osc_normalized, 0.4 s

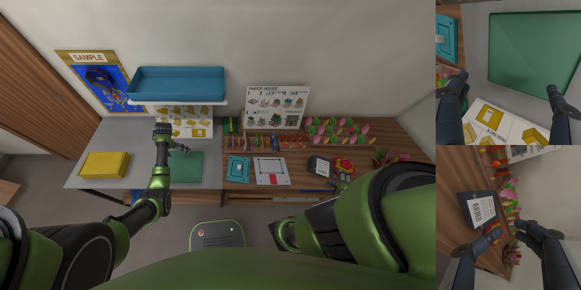R 327 -685 969, 82 -46 -34, 29 -17 94, 20, tips 0 -19 145, 12 18 147, -12 18 147. L 578 194 923, -3 -39 -92, 6 92 -39, 126, tips 0 75 145, 12 -74 147, -12 -74 146. Base. Head -6 57. Camera 103 -7 1725, 54 -5 -84, -10 -99 0

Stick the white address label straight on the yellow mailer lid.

[-0.018, 0.071, -0.263, -0.034, -0.053, -0.006, 0.67, 0.000, 0.000, 0.000, 0.000, 0.000, 0.000, 0.000, 0.000, 0.000, 0.000, -0.003, 0.001, 0.000, 0.000, 0.000, -1.00, 0.000, 0.000, 0.000, 0.000, 0.000, 0.000, 0.000, 0.000, 0.000, 0.000, 0.000, 0.000, 0.000, 0.000]
